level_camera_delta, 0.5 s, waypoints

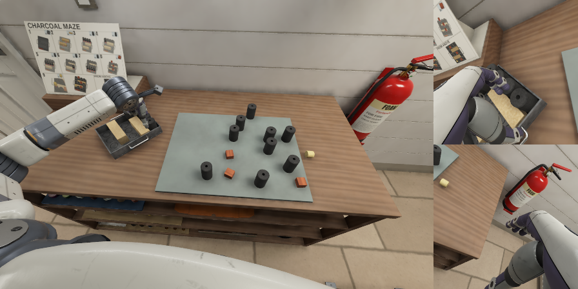R 569 338 122, 0 100 0, 21 0 98, 96, tips 15 -12 123, 21 106 124, 4 106 125, -13 107 122, -28 104 102. L -293 487 515, 0 100 1, 37 1 -93, 66, tips 15 -6 125, 23 -87 126, 7 -87 125, -10 -41 65, -22 -39 59. Base. Head 12 52. Camera 600, 0 79 61, 100 0 0

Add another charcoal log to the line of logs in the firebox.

R500500500 L658505373499567500501t500500500i500499500m500499500r500500501l500500500 B500500500
